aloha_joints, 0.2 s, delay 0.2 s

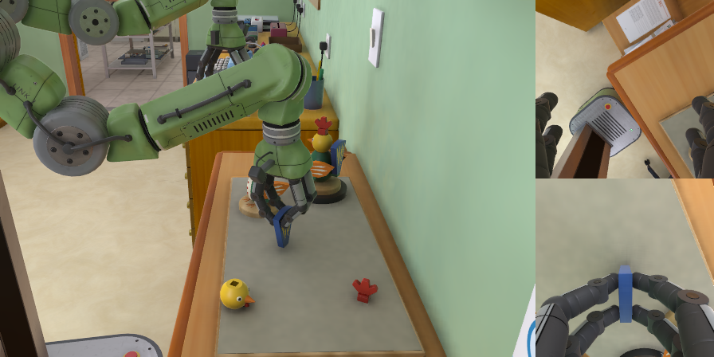R joints -1 -4 31 84 134 136 -9, 496 -170 79, 7 9 -99, -78 63 0, 7, tips 18 -10 146, 18 12 146, -18 12 146, -18 -11 146. L joints 15 -32 93 51 120 148 -117, 442 293 194, 0 0 -100, 74 -67 0, 126, tips 18 74 147, 18 -74 147, -18 -74 147, -18 74 147. Torso joints 728. Base. Camera 341 -873 492, 16 89 -43, 99 -17 1
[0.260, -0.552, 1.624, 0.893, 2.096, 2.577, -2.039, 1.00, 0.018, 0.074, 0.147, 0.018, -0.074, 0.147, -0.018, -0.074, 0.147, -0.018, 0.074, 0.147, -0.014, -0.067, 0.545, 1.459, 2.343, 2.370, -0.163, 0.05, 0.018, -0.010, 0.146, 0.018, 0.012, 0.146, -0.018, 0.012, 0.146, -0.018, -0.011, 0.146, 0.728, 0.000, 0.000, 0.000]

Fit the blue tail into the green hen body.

[0.260, -0.549, 1.622, 0.891, 2.096, 2.577, -2.039, 1.00, 0.018, 0.074, 0.147, 0.018, -0.074, 0.147, -0.018, -0.074, 0.147, -0.018, 0.074, 0.147, -0.086, 0.046, 0.702, 1.272, 2.184, 2.587, -0.442, 0.00, 0.018, 0.006, 0.138, 0.018, -0.012, 0.134, -0.018, -0.011, 0.134, -0.018, 0.012, 0.134, 0.728, 0.000, 0.000, 0.000]
